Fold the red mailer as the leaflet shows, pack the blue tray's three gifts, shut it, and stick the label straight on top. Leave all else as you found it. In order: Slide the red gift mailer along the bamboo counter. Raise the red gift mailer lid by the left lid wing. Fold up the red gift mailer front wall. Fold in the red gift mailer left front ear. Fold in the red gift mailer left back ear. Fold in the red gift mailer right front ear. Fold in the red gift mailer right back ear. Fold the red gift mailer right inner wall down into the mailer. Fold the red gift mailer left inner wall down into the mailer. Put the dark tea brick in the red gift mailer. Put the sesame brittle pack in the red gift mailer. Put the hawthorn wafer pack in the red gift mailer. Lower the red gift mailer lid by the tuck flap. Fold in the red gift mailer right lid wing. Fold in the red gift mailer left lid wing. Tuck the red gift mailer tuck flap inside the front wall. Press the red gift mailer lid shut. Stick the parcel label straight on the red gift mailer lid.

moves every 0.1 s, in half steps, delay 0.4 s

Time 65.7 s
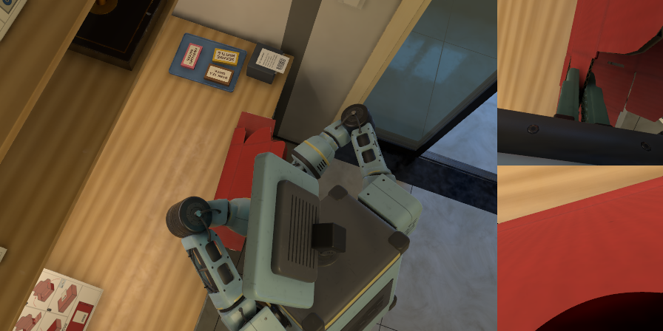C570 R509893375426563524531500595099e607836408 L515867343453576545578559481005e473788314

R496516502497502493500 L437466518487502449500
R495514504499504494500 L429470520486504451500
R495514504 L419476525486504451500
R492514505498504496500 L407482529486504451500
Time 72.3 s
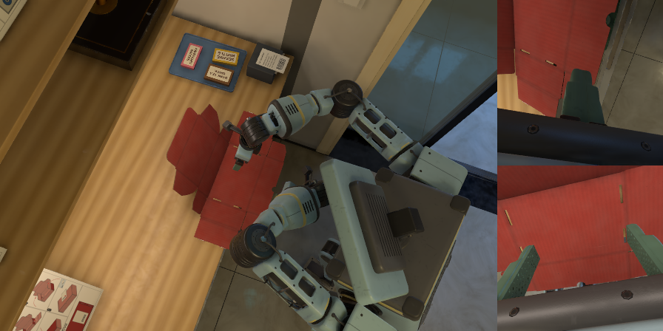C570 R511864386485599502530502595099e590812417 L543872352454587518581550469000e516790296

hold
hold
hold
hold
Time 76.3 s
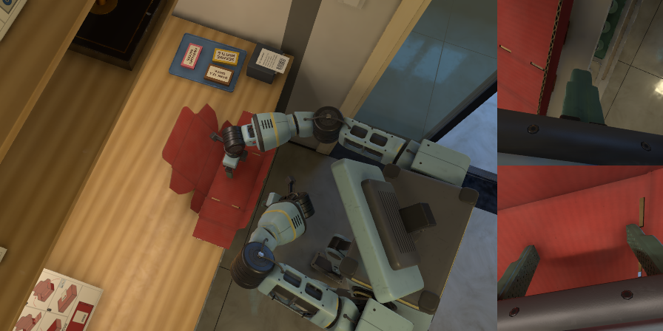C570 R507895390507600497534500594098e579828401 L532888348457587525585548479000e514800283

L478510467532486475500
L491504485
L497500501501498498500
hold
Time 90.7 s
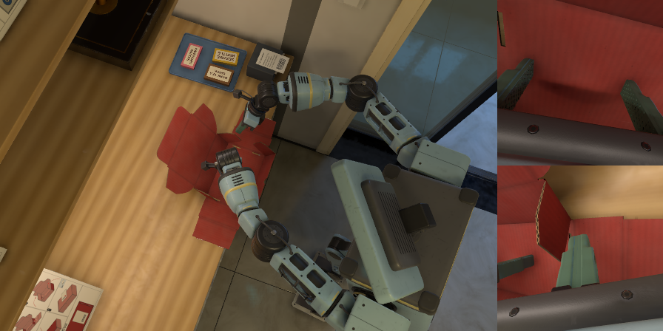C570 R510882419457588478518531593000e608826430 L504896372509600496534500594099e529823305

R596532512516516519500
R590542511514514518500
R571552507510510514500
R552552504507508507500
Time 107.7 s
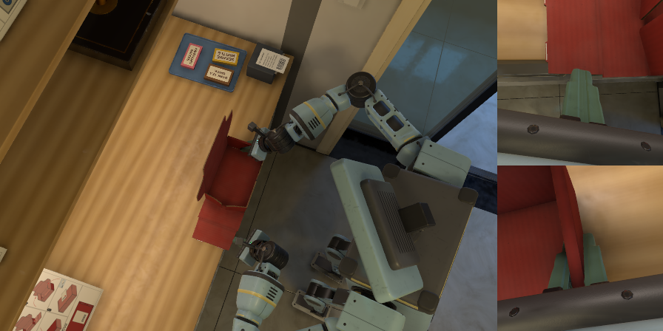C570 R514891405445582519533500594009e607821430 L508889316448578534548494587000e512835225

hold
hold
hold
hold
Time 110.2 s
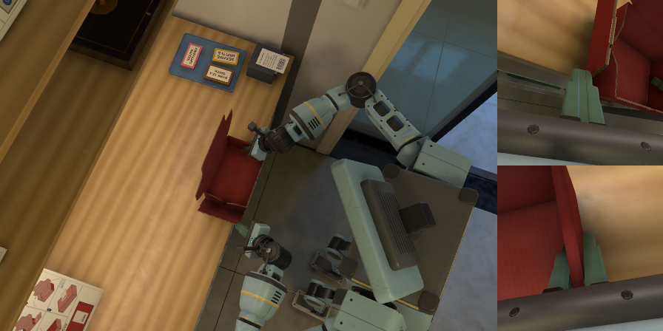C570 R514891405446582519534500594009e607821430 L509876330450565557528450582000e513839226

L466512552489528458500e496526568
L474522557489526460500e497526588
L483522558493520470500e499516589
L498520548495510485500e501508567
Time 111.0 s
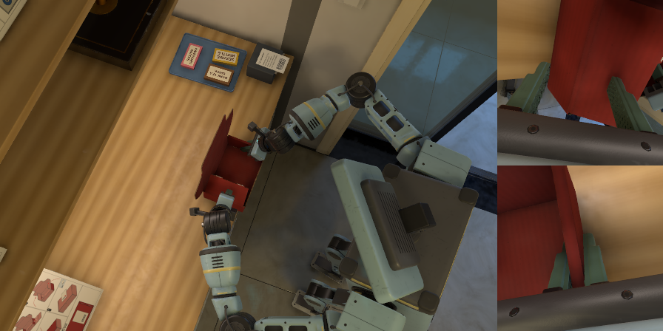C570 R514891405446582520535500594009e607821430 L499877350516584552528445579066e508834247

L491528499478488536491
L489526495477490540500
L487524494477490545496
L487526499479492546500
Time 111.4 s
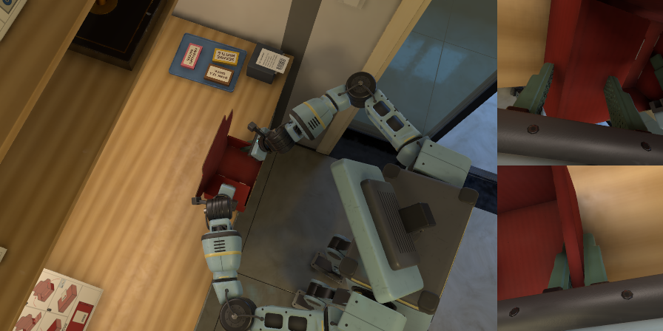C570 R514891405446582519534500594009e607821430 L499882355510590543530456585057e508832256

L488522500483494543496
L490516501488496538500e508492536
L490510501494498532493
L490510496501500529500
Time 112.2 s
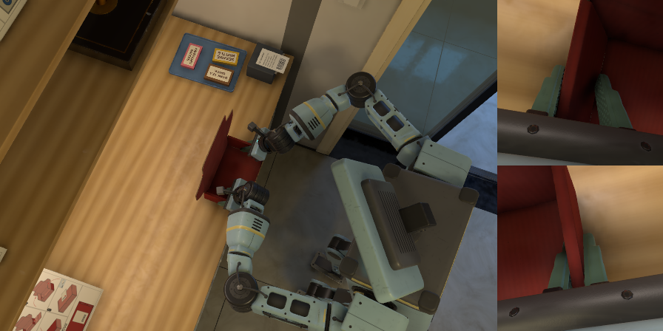C570 R514891405446582519534500594009e607821430 L495890355453586518533499595035e510828270

L495502490
L495502490
hold
hold
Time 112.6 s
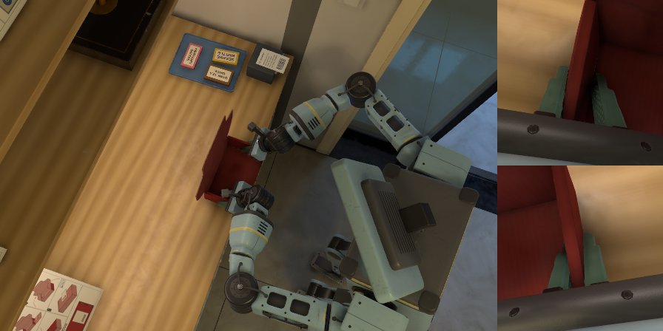C570 R514891405446582519533500594009e607821430 L494891354445581520533500594026e510830269

L496504495
hold
hold
hold
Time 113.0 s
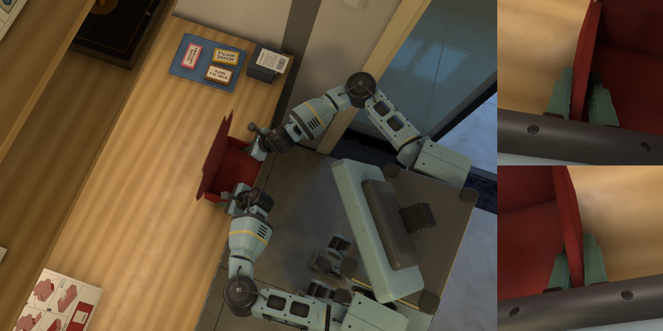C570 R514891405446582519533500594009e607821430 L494891353445580522534498594017e510830267

hold
hold
hold
L499504502
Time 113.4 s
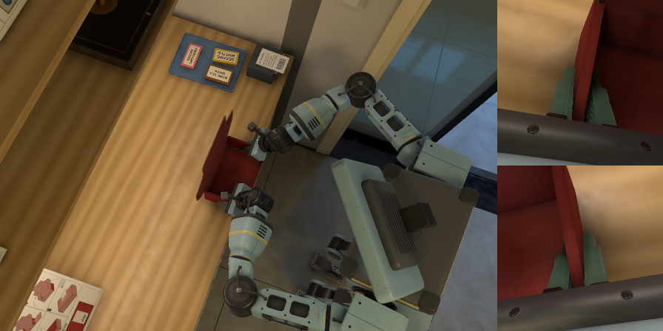C570 R514891405446582519533500594009e607821430 L494891353444580521533498594013e510830267

hold
L499502502
hold
hold
L499508502499498497508
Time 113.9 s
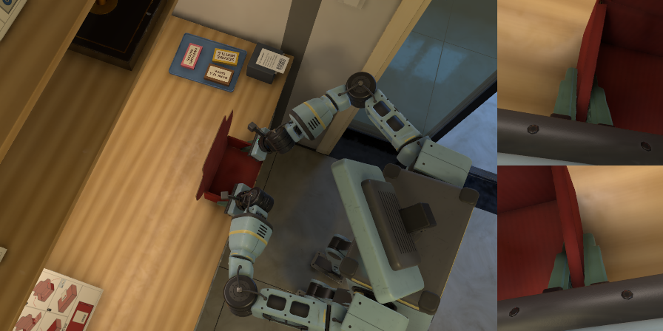C570 R514891405446582519534500594009e607821430 L494891352444580520533500594009e510829268

L499514502
L499520502
L499524502500500500500
L500528500
L500532500
L500530500
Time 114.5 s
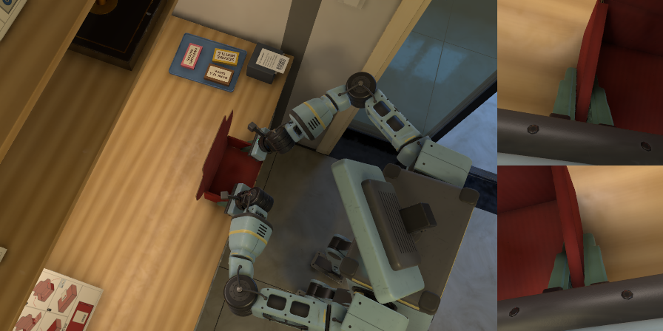C570 R514891405446582519534500594009e607821430 L494891352444581519533500594010e510830268

hold
hold
hold
hold
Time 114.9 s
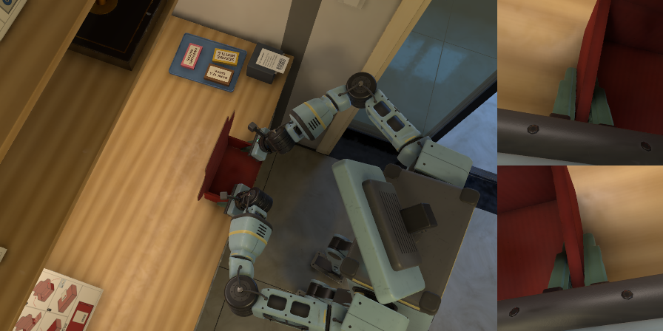C570 R514891405446582519534500594009e607821430 L494893352445582519533500594010e510831268

L497522501
R498502499 L498516499501500503500
R498502499500500500500 L498510499
R498502496 L497504498500500500500e498494499
R486502489 L485502491e495492492
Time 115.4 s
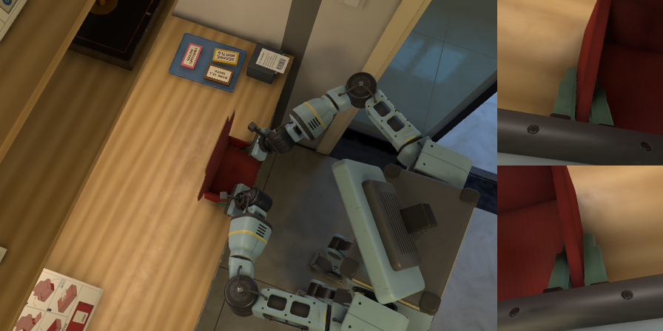C570 R514891405446582519534500594009e607821430 L494893352446582519533500594010e510831268

R469502481 L468502483501498503500e494496482
R454502472500498500500 L455502474e492496474
R446502469 L449502468e493494470
R451502469500498500500 L452502470
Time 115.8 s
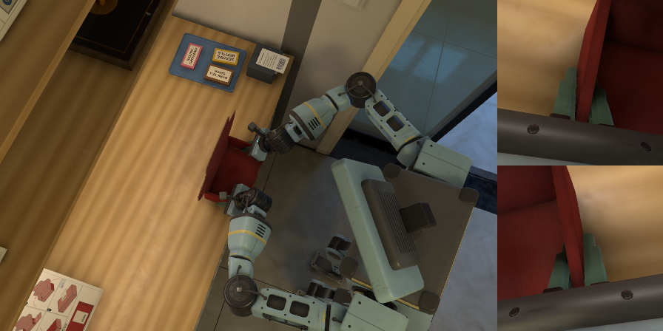C570 R514891404446582520534500594009e607821430 L494893352447582519533500594010e510830268

R463502477500498500519 L463502477501498503518
R480502487 L480504487
L492504497
hold
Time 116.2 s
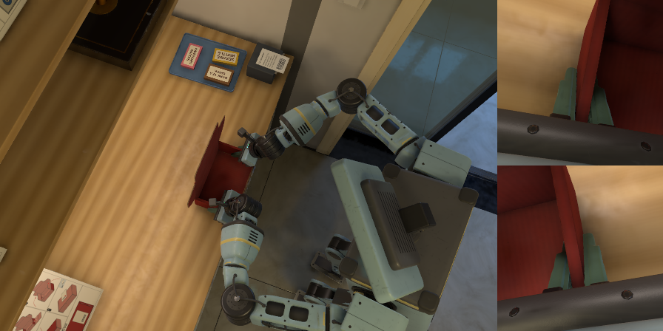C570 R504891398446582519533500594009e599822424 L484893346446582519533500594010e508829262

hold
hold
R499482502 L500482500
R499458502499500497500 L500458500499500497500
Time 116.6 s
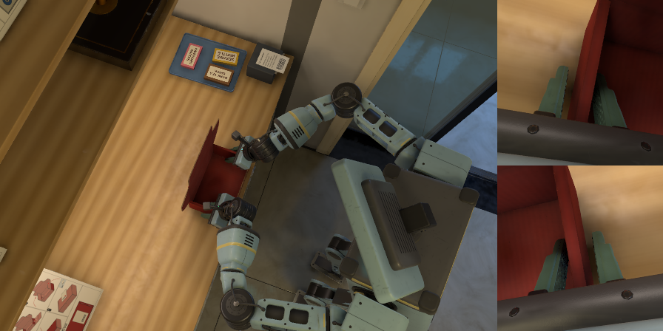C570 R500891396446582519532500595028e595822421 L481893343446582519532500595028e507828259

R499434502496502491500e496456502 L502434501496500491500
R502424501493502484500e491446499 L507424497492502483505
R508424503493502481500e494450499 L510420492491506480500e492446495
R518434509493504481500e503460502 L512422481489514484500
R549458531493506484500e532472524 L521420452484532492500
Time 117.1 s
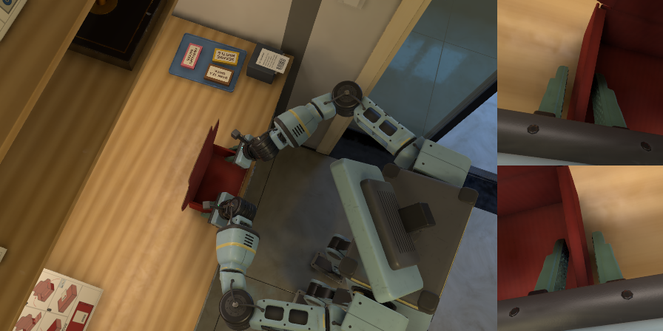C570 R500887396447583518532500595028e595820421 L480888344446582519532499595028e507826258

R585486553492510486500e565484547 L532424418478550501500
R608500565493512489500e589494558 L536426400476560504500
R614500571495512490500e602496556 L538422394475564506500
R613506575493512489500e600498548 L539426392474566508500
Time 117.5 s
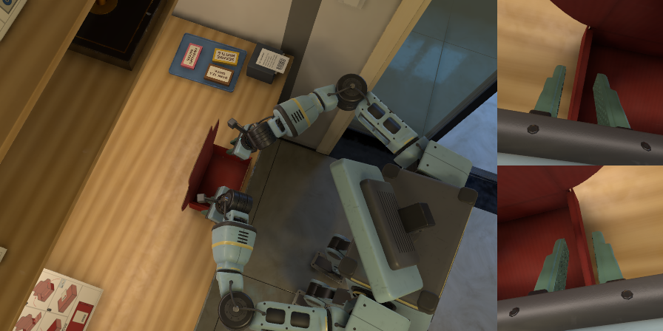C570 R501872396457589515534500594028e594809422 L482873342456589516535501594033e505815256

R610504577493514489500e602500540 L538426394474566508500
R611500578493514489500e603500531 L538424394474568508500
R611500578493512489540e604500522 L535430402475562506500
R613506575493514489540e604504515 L522458438483538504500
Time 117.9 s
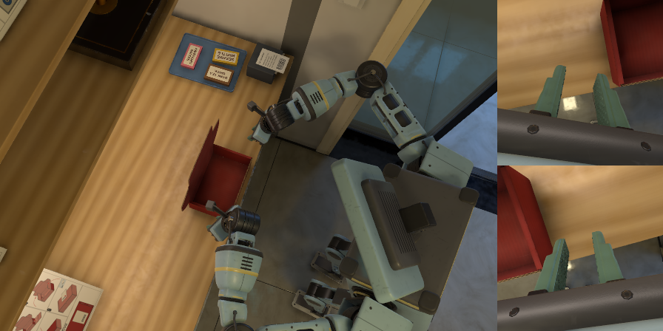C570 R524868411467594513542501591028e612807433 L490853321463591518572517567033e506804235

R613506572493514489540e603506508 L507488481
R617512570493514489540e603510501
R615512564493512489540e600510494 L499500502498500499500
R620514558493512489540e597510487
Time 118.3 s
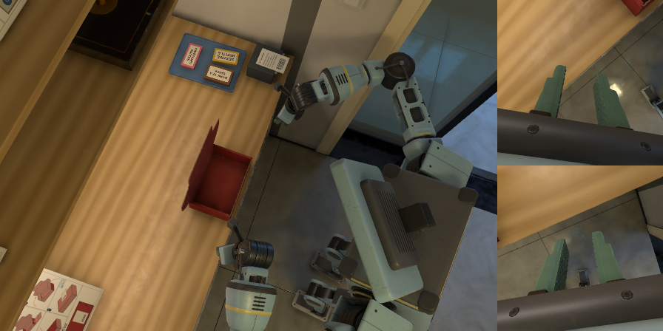C570 R548869428477597511551502586028e636807441 L498836298466592519593530520033e514797212

R613514553495512490540e589512482
R569510533497508493527e552506488
R523504512
hold
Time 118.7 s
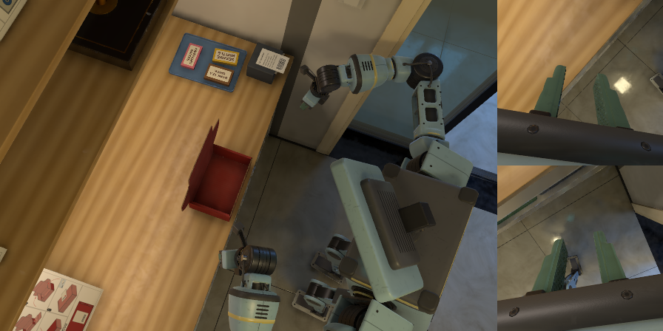C570 R573871443485599508559503580039e659809441 L499835296467593518594531514033e515797210

hold
hold
hold
hold
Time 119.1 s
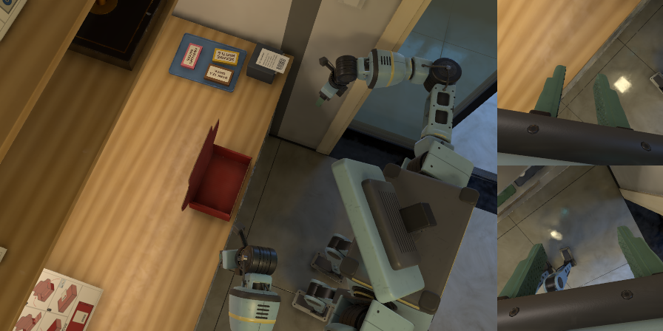C570 R590873451490599505564502577080e671810438 L499834296467593518594531514033e515796210

hold
B502499503
B509495513
R499502502 B518490528
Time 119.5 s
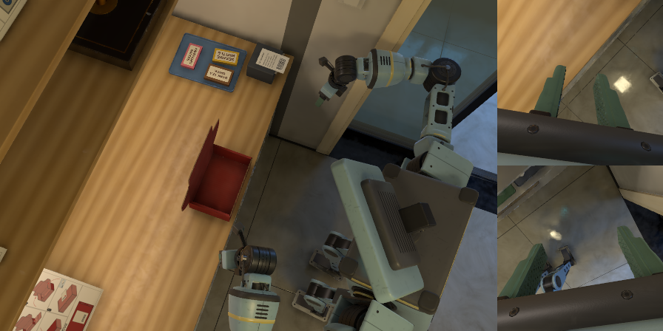C570 R589872451490599506564502577080e671810438 L499835296467593518594531514033e515796210

B528484542
B536480553
B542477562
B546476568
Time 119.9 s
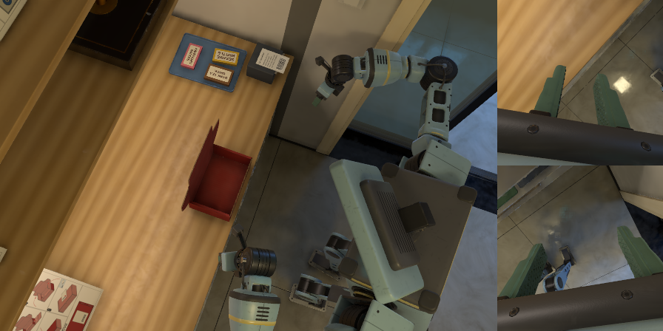C570 R584872451490599506562502578080e668810441 L498834294466593517594531517033e515796210

B547476570
B547476570
B544476567
B540478561
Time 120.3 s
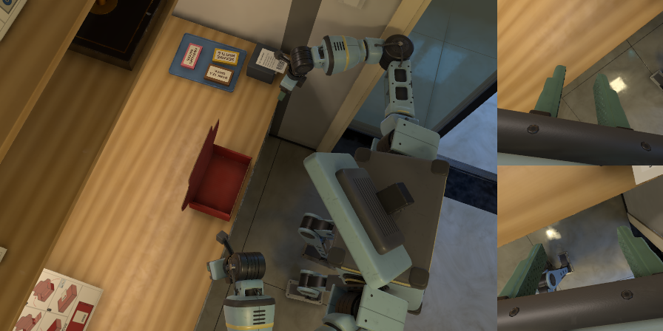C570 R547873458489599504548502588080e635810459 L489835288464593511589531532033e521796207

B534482551
B526486540
B517491527
B507496512
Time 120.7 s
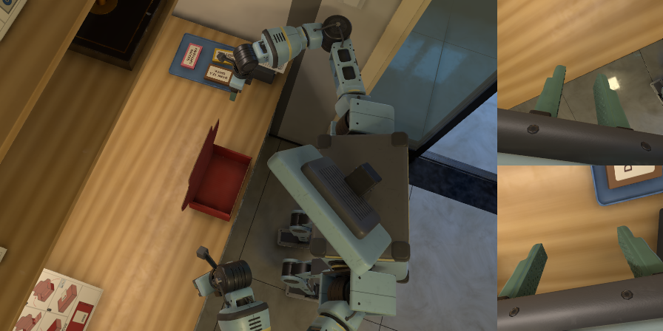C570 R506873456489599501530502595080e586810475 L481835278463593504582531549033e528797205

hold
hold
hold
hold
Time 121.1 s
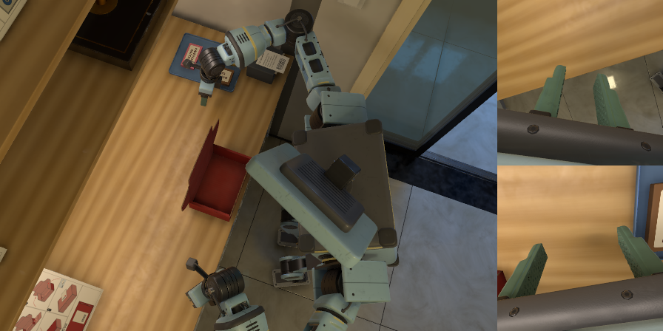C570 R477873450489599500517502598080e556810480 L476835271463593499575531559033e533797204

hold
hold
hold
R515504544500504496500
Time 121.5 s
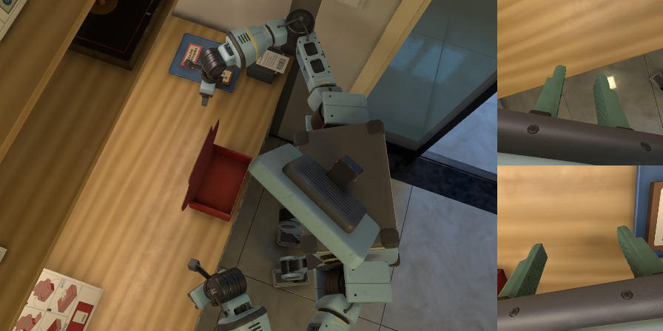C570 R479873450489599500517502598080e556810480 L478835270463593499575531559033e534796204

R530510589500508493500
R542508604498510492500
R547504599499510490500
R559502591499510490500
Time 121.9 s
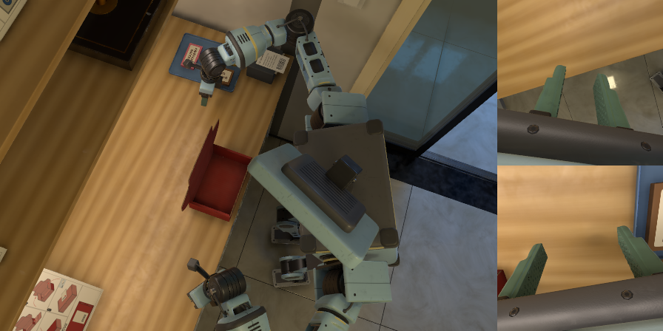C570 R479873451489599500517502598080e556810480 L477835270463593499575531559033e534796204

R567500574499510490500
R545498545
R515500514501502498500
hold
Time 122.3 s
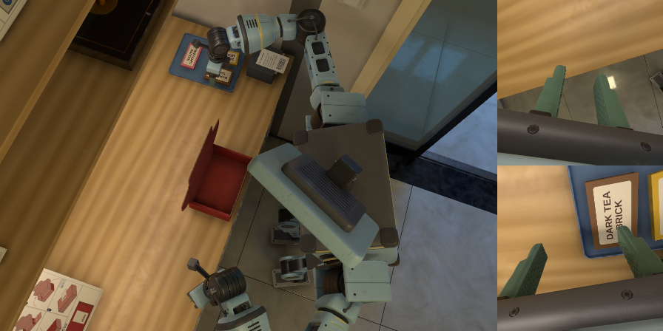C570 R488874473496600500525501597080e565811482 L477835271463593499575531559033e534796204

hold
R486524503
R477546507
R471554508
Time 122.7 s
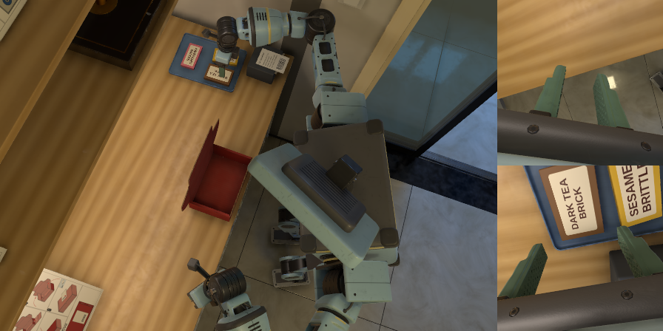C570 R496874481500600500529500596080e573812482 L477835271463593499575531559033e534796204

R474552508
R483544504
R494536501
R500534500
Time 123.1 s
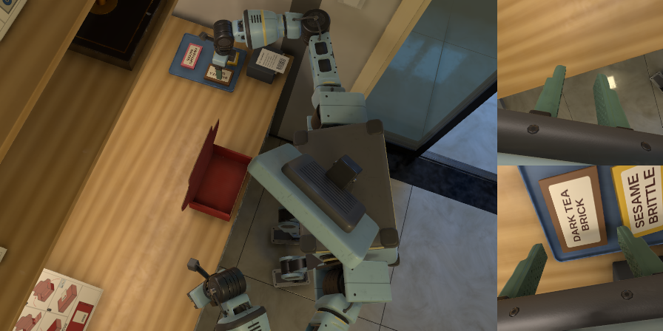C570 R493879482500600500529500596080e570812482 L477835271463593499575531559033e534797204

R500530500
R500518500
hold
hold
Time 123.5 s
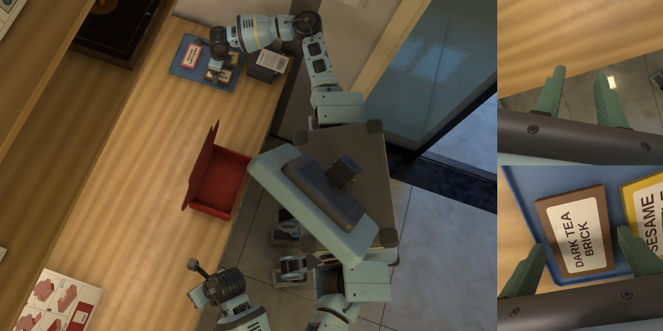C570 R490890483500600500529500596080e564813481 L477835271463593499575531559033e534796204

R500500500500500500481
R500500500
hold
hold
hold
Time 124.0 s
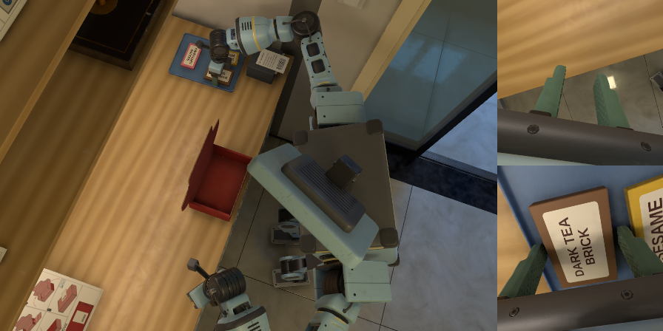C570 R490894483500600500529500596080e563813481 L477835271463593499575531559033e534796204

hold
hold
hold
R502498501
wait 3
R500482500
R498462499
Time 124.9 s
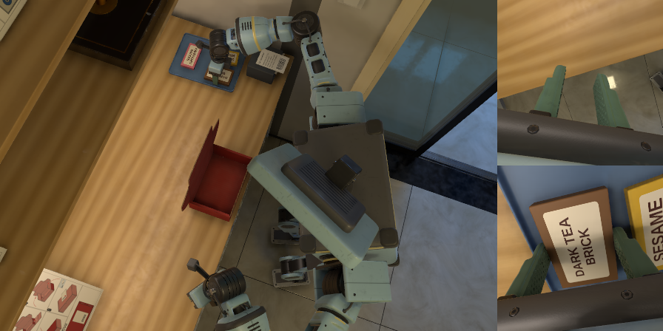C570 R490894483500600500529500596069e563813481 L477835271463593499575531559033e534797204

R498436496
R492418490500498500500
R473420467500488500500
R454430438501480498500
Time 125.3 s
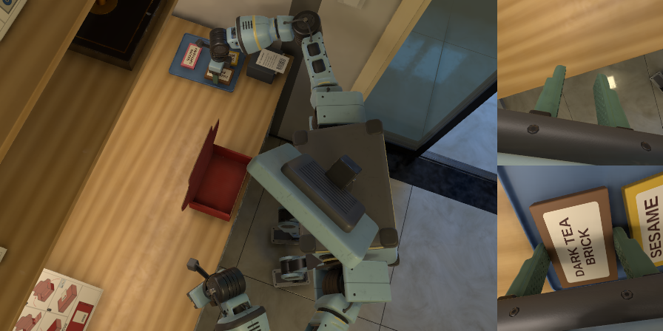C570 R490892483500600500529500596069e564813481 L477835271463593499575531559033e534797204

R436436418501474498500e434484489
R431440410500470500500e422476482
R441440409500470500500
R458440413498470499500
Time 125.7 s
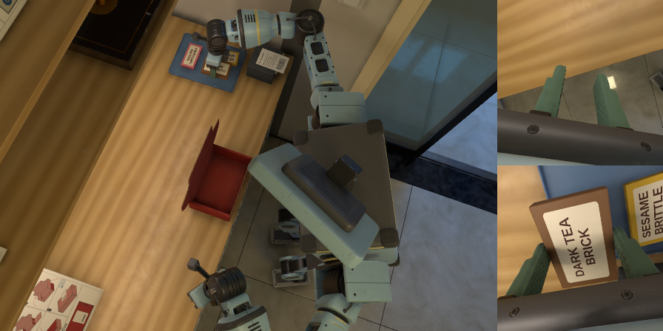C570 R486874478500600500523500597069e564811481 L477835271463593499575531559033e534796204

R480438415497470501500
R503436419500470500500
R528434421500468500500
R549432425500470500500
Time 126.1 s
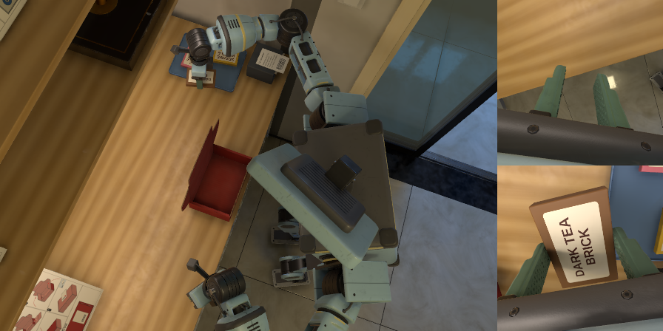C570 R473861458500600500501500600069e549807478 L477835271463593499575531559033e533797204

R569430430498470499500
R583430431498470499500e519480507
R587430432498470499500e518478502
R585432431498470499500e507474497
